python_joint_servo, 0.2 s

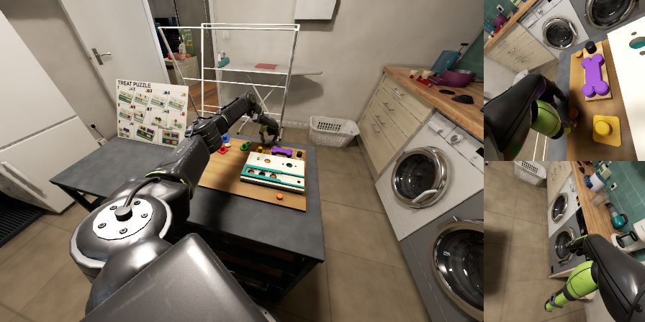R joints 9 129 19 115 -62 64 -145, 385 -305 345, 0 0 -100, 100 0 0, 96, tips 15 -12 123, 21 106 124, 4 106 125, -13 107 122, -28 104 102. L joints 76 42 -59 30 98 -69 -58, 643 433 52, 3 -2 -100, -80 60 -4, 22, tips 15 -21 124, 15 -73 125, 6 -43 74, -10 -40 66, -21 -39 60. Torso joints 352. Base. Head 45 42. Camera 81 60 508, 53 53 -67, 71 -71 0
right.servo_j([0.162, 2.257, 0.337, 2.011, -1.089, 1.125, -2.528])
right.gripper.move(0.096)
right.move_thumb(0.015, -0.012, 0.123)
right.move_index(0.021, 0.106, 0.124)
right.move_middle(0.004, 0.106, 0.125)
right.move_ring(-0.013, 0.107, 0.122)
right.move_little(-0.028, 0.104, 0.102)
left.servo_j([1.334, 0.731, -1.024, 0.526, 1.710, -1.201, -1.008])
left.gripper.move(0.022)
left.move_thumb(0.015, -0.021, 0.124)
left.move_index(0.015, -0.073, 0.125)
left.move_middle(0.006, -0.043, 0.074)
left.move_ring(-0.010, -0.040, 0.066)
left.move_little(-0.021, -0.039, 0.060)
torso.move(0.352)
base.move(0.000, 0.000, 0.000)
head.move(0.785, 0.733)

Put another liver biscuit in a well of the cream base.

left.servo_j([1.332, 0.731, -1.023, 0.525, 1.710, -1.199, -1.010])
left.move_index(0.015, -0.072, 0.126)
left.move_ring(-0.010, -0.041, 0.066)
head.move(0.783, 0.733)
